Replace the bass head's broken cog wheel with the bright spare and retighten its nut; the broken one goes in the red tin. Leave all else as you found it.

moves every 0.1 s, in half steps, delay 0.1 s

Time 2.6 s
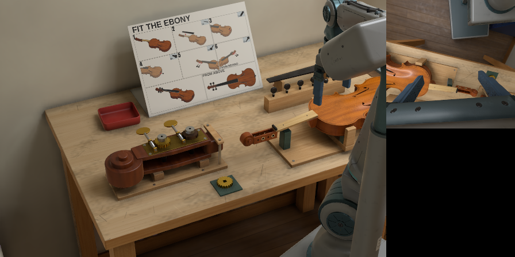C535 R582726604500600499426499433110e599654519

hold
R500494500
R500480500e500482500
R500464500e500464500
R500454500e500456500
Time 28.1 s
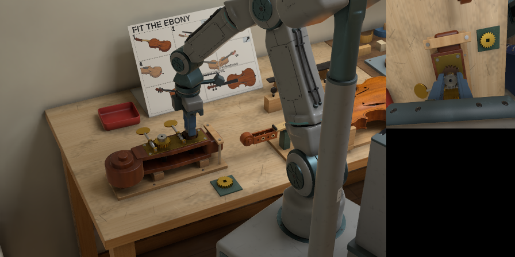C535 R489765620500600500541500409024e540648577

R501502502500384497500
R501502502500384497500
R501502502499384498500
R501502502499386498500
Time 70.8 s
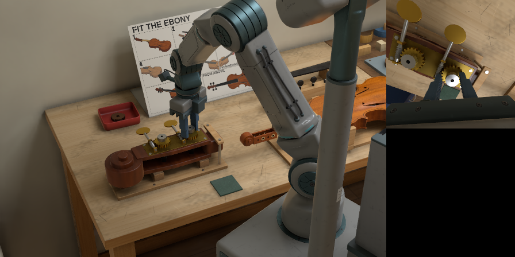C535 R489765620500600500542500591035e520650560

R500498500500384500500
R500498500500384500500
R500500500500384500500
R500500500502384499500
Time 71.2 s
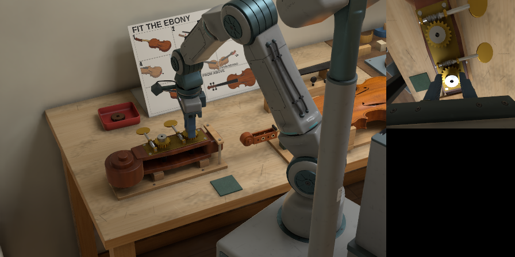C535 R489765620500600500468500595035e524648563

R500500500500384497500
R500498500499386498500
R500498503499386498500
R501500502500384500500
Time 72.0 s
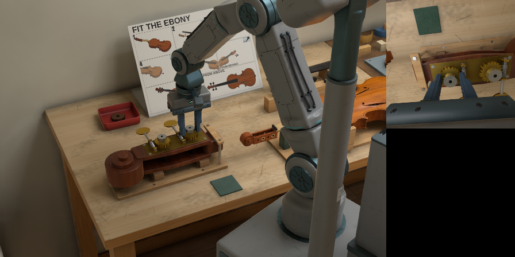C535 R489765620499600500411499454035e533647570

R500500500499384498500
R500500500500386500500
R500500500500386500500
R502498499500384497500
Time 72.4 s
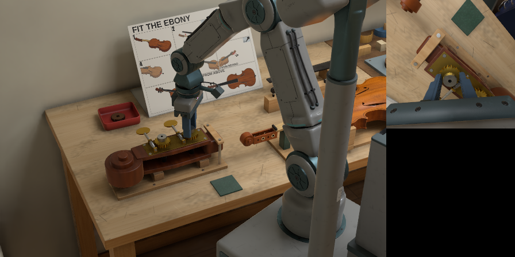C535 R489765620499600500477500403035e536648574

R501500502500384497500
R500500500499384498500
R500500500499384498500
R500500500500384500500
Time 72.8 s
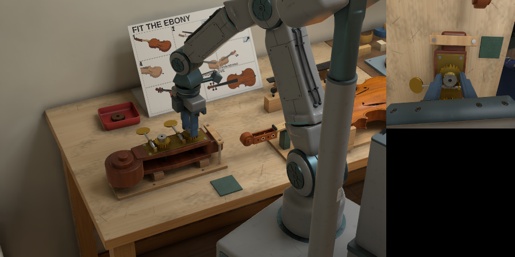C535 R489765620500600499567499426035e541648578

R500500500500384500500
R501500502499386498500
R501500502500386497500
R500500500500384497500e529510528
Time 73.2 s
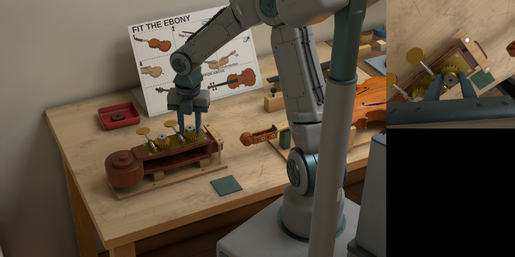C535 R489765620501600500600499492035e544649581

R502500499499384498500
R501500502500388500500
R500500500500410500500
R499500498499438498465e520512523
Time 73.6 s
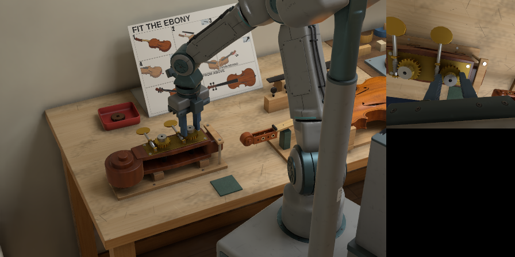C535 R489765620500600501573499569035e550651587

R500500500499468498500
hold
hold
hold
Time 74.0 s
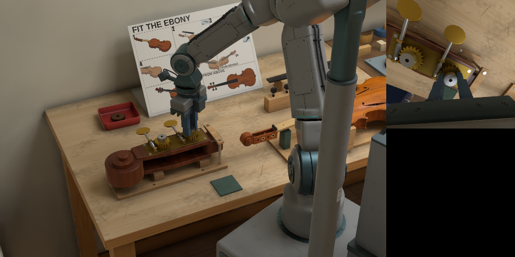C535 R489764620501600500557499582024e553653590

hold
R500500500501548502500
R500500500501596502500
R500500500501616502500
R500500500501616502500
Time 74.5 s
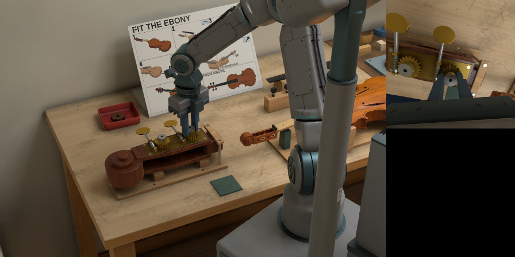C535 R489765620500600500582500558024e551652588

R500500500501616502500
R500500500501616502500
R500500500502616503500
R500498500502616503500
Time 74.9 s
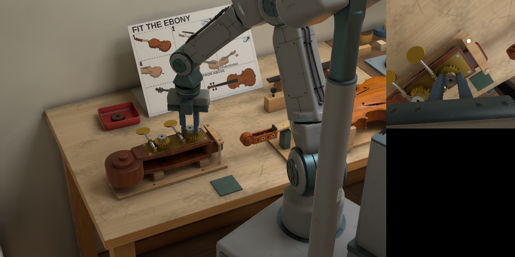C535 R489765620501600500597499475024e545650582

R500498500501616502500
R500498500501616502500
R502498499501616502500
R502498499502616503500
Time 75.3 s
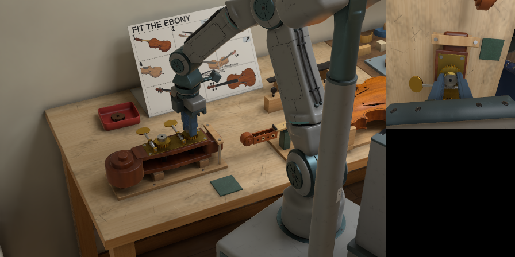C535 R489765620501600500544500410024e541649578

R502498499502616503500
R502498499501614502500
R502498499501614502500
R500498497501616502500
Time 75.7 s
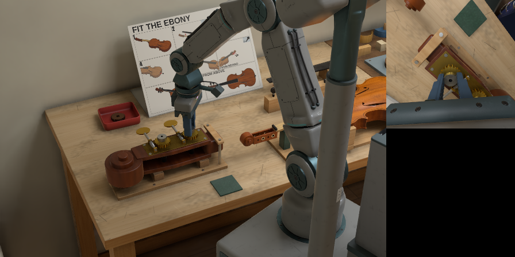C535 R489765621500600500461500408024e537648574

R500498497501616502500
R500498497501616502500
R500498497500616503500
R500498497500616503500
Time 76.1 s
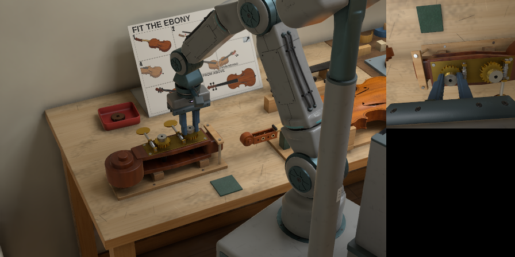C535 R489765621500600500405501470024e533648571

R499498496498616501500
R499498496498616501500
R499498496500616503500
R499498496500616503500
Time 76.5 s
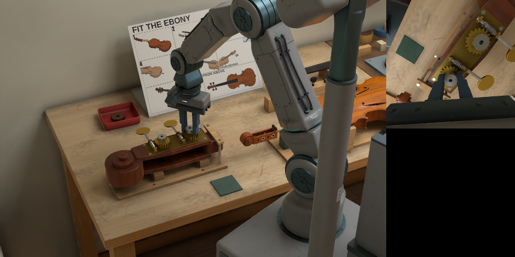C535 R490765621501600500415501553024e529648567

R499498496500616503500
R499498496501614502500
R499498496501614502500
R499498496501616502500
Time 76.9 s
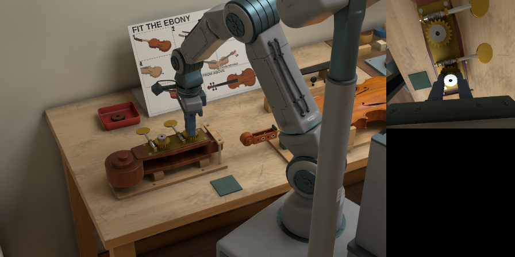C535 R490765621500600500496500600024e524649563

R498498497501616502500
R498498497501612502500
R498498497501590502500
R498498497498562501511e476508478
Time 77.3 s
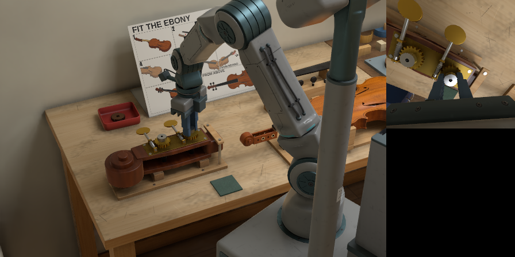C535 R490765621500600500565500576024e520650559

R498498497498532501500
hold
hold
R503500500500492500500
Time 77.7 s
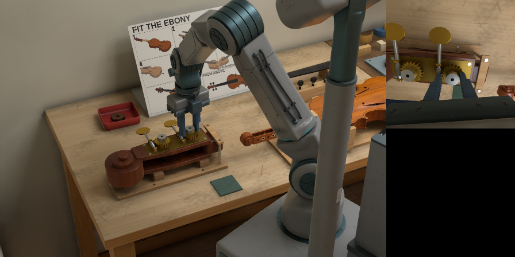C535 R489765620500600500584500554035e517651557

R502500499502452499500
R500500500502408499500
R500500500500388500500
R500500500500384500500
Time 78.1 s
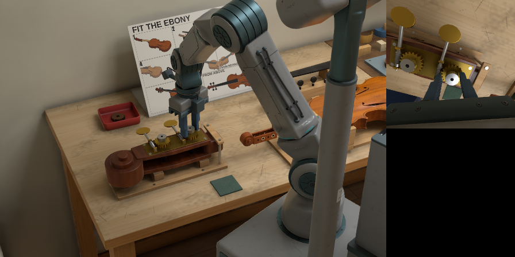C535 R489765620500600500552500585035e521650559

R500500500500384500500
R500500500499384498500
R501500502500384497500
R500500500500384500500
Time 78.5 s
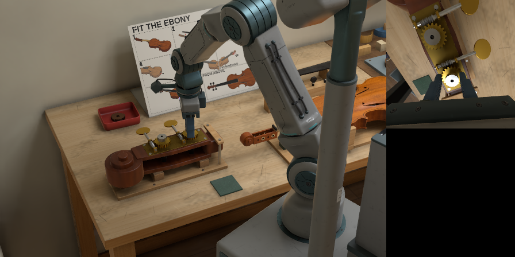C535 R489765620500600500469500595035e525649564

R500500500500386500500
R501500502500386500500
R500500500499384498500
R500500500500384497500
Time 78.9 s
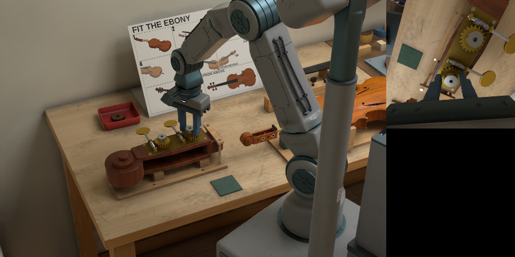C535 R489765620500600500412500548035e529648566

R500500500502384499500
R500500500500384500500
R501500502499384498500
R501500502499384498500
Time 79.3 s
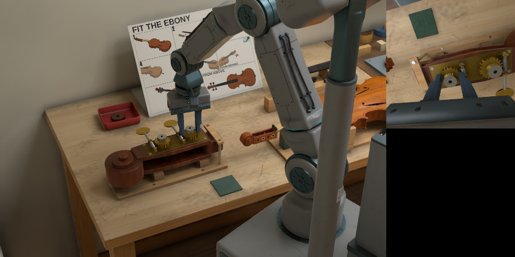C535 R489765620500600500407500464035e533648570

R500500500500386497500
R500500500502386499500
R500500500499384498500
R503500500499384498500
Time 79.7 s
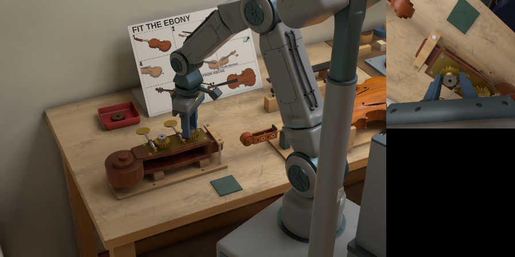C535 R489765620500600500466500406035e536648573

R500500500499384498500
R500500500500384500500
R500500500500384500500
R500500500500384497500
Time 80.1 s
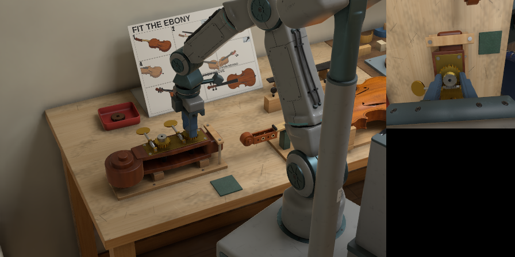C535 R489765620500600500559500419035e541648578

R500500500500384497500
R500502500500384500500
R501500502500386500500
R501500502499386498500
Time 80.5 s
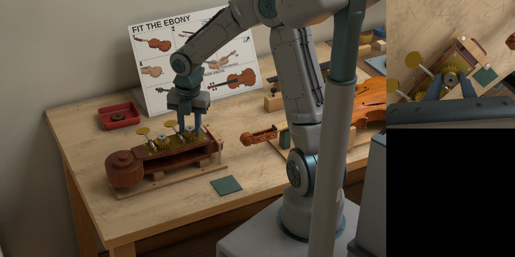C535 R489765620500600500600500492035e545649582

R500500500499384498500
R500502500499388498500e528510531
R500500500500410500500
R500500500500438500465e527514530
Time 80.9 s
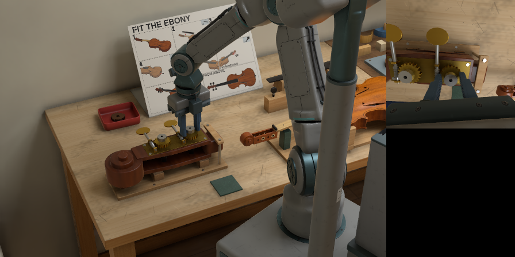C535 R489765620500600500579500562035e549651586

R502500499500468500500
hold
hold
hold
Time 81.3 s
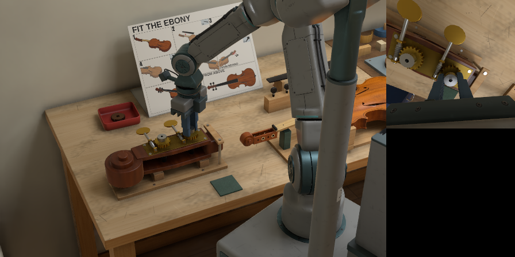C535 R489765620499600500557500582025e553653590

hold
R499500498500548500500
R499500498500596500500
R499500498500614500500
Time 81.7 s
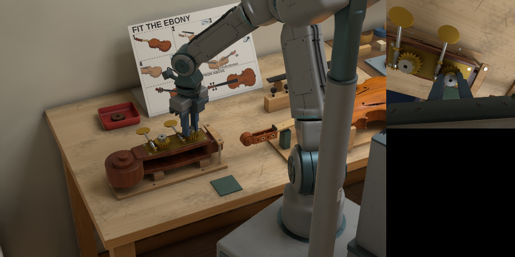C535 R489765620500600500575500566025e552652589

R499500498500616503500
R499500498500616503500
R499500498500616503500
R499500498500616503500
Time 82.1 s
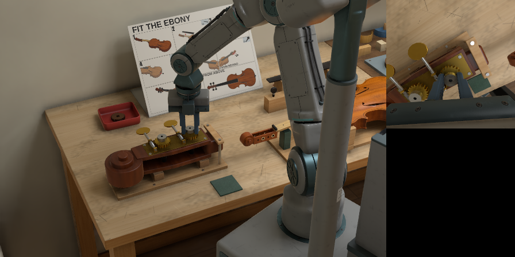C535 R489765620500600500599500486025e547650584

R499500498500616503500
R499500498500616503500
R499500498500616503500
R500500497501616502500
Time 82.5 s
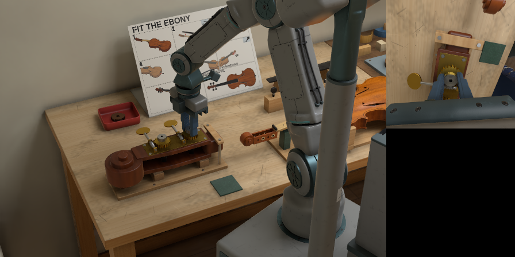C535 R489765620499600499553500415025e542649579

R500498497500616500500
R500498497500616503500
R500498497500614503500
R500498497498614501500
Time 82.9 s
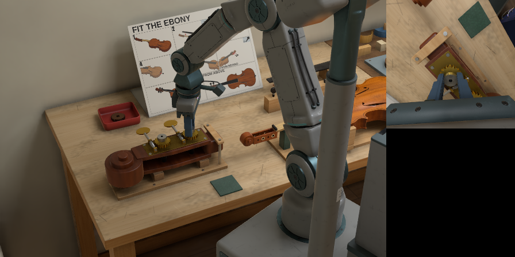C535 R489765621499600500470500405025e538648575

R500498497498616501500
R500498497498616501500
R499498496498616501500
R499498496500616503500
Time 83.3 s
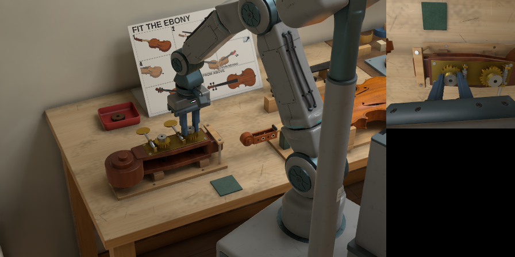C535 R489765621500600500408500460025e534648571

R499498496500616503500
R499498496500616503500
R499498496500616503500
R499498496500616503500
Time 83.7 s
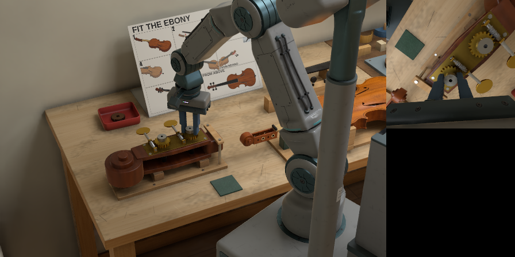C535 R489765621500600501410500544025e530648568

R499498496500616503500
R499498496500614503500
R499498496500614503500
R499498496500616503500
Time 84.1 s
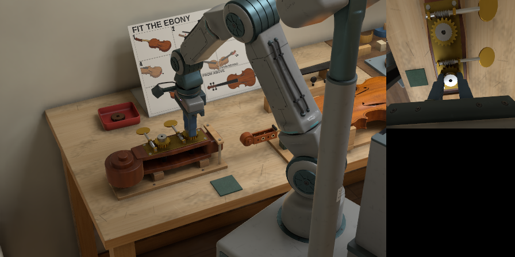C535 R490765621501600500475500597025e526649564

R499498496501616502500
R499498496500616500500
R498498494500612500500
R498498494500590500500
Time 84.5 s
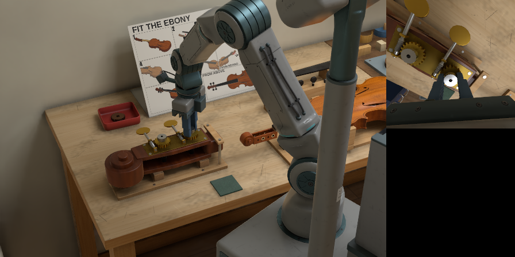C535 R490765621501600500565499576025e519650559

R498498494500562500510e477508480
R499498496500532500500
R499500498
hold
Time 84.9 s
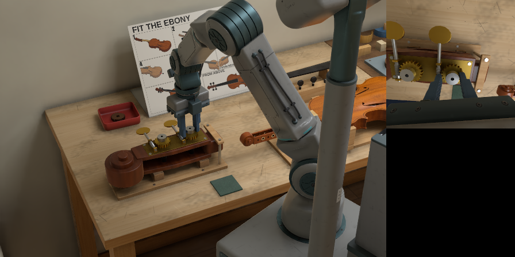C535 R489765620501600500584499554035e516651556

R501500502500492500500
R500500500500452500500
R501500502500408500500
R501500502500388500500
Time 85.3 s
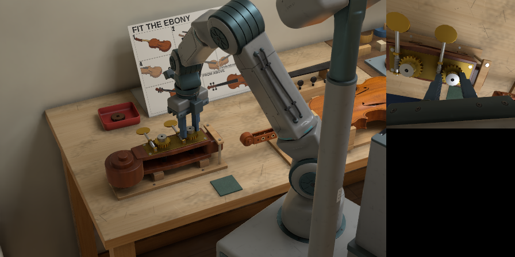C535 R489765620501600500569499573035e517651557

R500500500500384500500
R500498500500384500500
R501498502500384500500
R500500500500384497500
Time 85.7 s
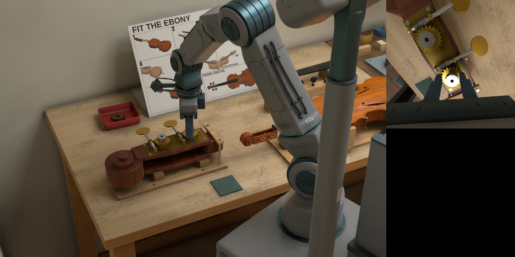C535 R489765620500600500490500599035e523649562

R500500500500384497500
R500500500500386500500
R501500502500386500500
R500500500499384498500
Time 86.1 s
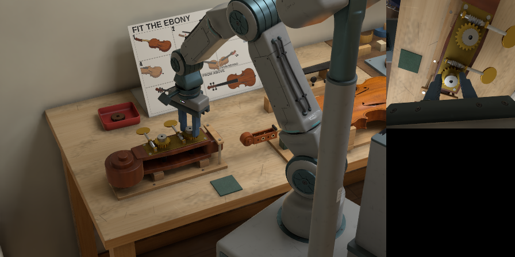C535 R489765620500600501418499557035e528648565

R500500500499384498500
R500498500500384500500
R500498500502384499500
R500500500500384497500
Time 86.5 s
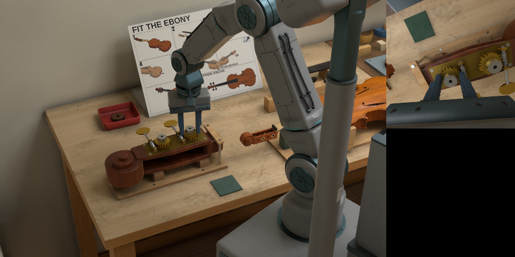C535 R489765620499600500403499475035e532648569

R500500500499384498500
R501500502499384498500
R501500502500386500500
R500500500500386500500
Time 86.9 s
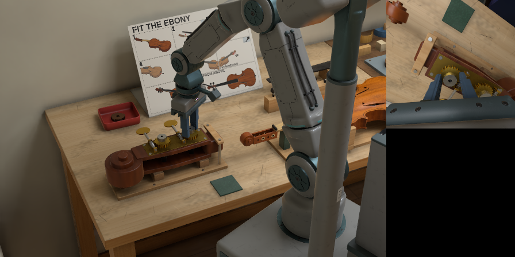C535 R489765620500600500457500410035e536648573

R502500499500384497500
R502500499500384497500
R500500500499384498500
R500500500499384498500
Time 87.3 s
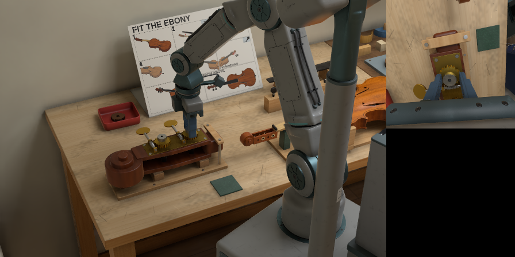C535 R489765620500600500540500408035e539648576

R500500500500384500500
R500500500500384500500
R501500502500384497500
R500500500500386497500
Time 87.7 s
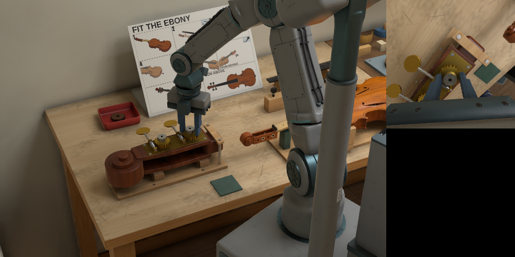C535 R489765620500600500596500471035e543649580

R500502500499386498500
R500502500499384498500
R501500502500388500500
R500500500500410500500e526510525
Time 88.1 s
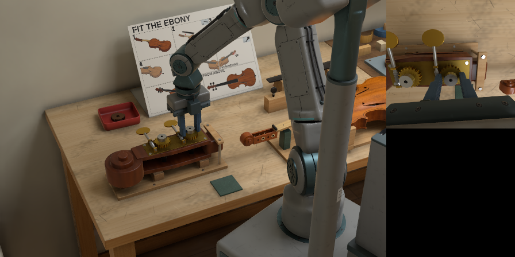C535 R489765620501600500585499553035e548651585

R502500499499438498465e528514531
R500500500499468498500
hold
hold
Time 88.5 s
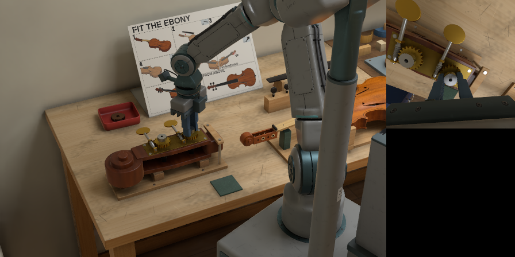C535 R490765620501600500557500582024e553653590

hold
hold
R497500500501550502500
R497500500501598502500
R497500500501616502500
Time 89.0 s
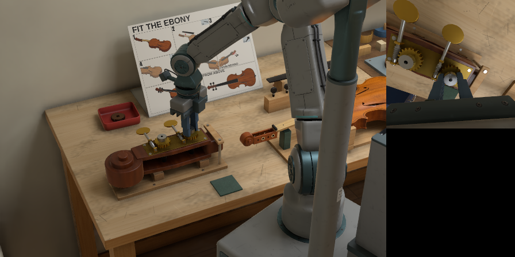C535 R490765620501600500568500573024e552652589

R497500500502618503500
R497500500502620503500
R497500500501618502500
R497500500501618502500
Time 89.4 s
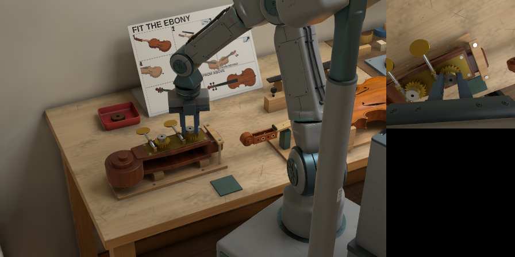C535 R489765620500600500600500495024e546650584

R498498501502618503500
R498498501502618503500
R498498501501616502500
R498498501501616502500
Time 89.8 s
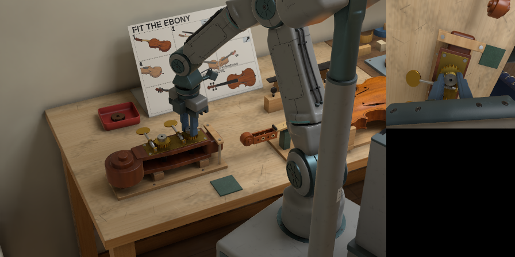C535 R489765620501600500560500420024e541649579

R500498500502618503500
R500498500502618503500
R500498500501618502500
R499498498501618502500
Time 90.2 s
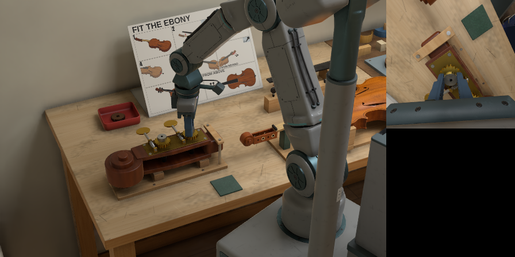C535 R489765621500600500467500406024e536648574

R499498498501618502500
R500498497501618502500
R500498497501616502500
R500498497501616502500
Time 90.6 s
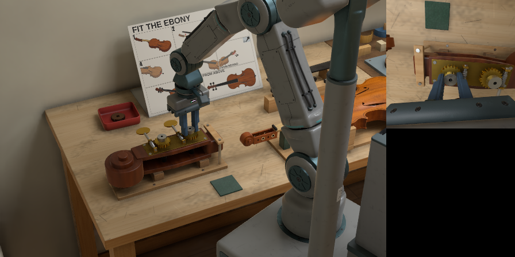C535 R489765621501600500410500456024e533648572

R500498497500618503500
R499498496500618503500
R499498496500618503500
R499498496500618503500
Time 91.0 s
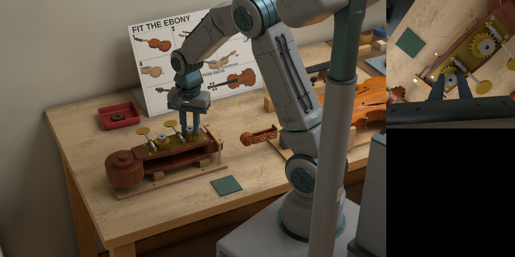C535 R490765621501600500413500550024e529648567

R499498496500618503500
R496498495500616503500
R496498495500616503500
R496498495501618502500
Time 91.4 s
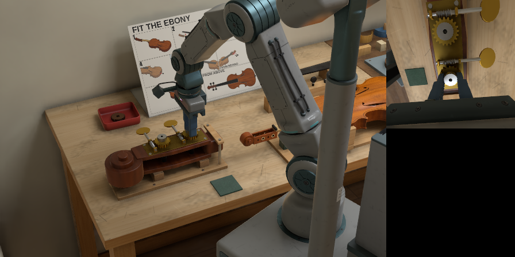C535 R490766621500600500472500596024e525649564

R496498495501614502500
R501498494498592501500
R502500493498560501500
R501500494499532498500
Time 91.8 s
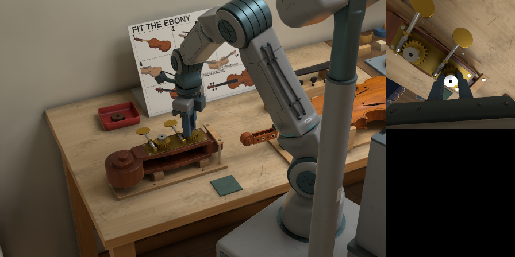C535 R489765621499600501547500588025e521650560

R498500494499512498500
hold
hold
R499500496498500501519
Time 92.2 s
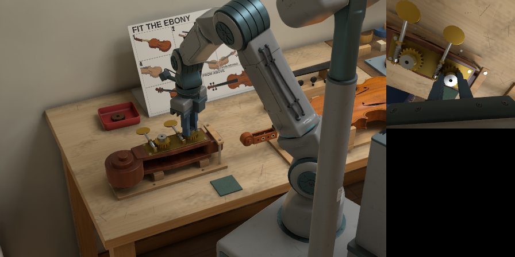C535 R489765621500600501559500580025e520650560

hold
R500500497
hold
R502490499
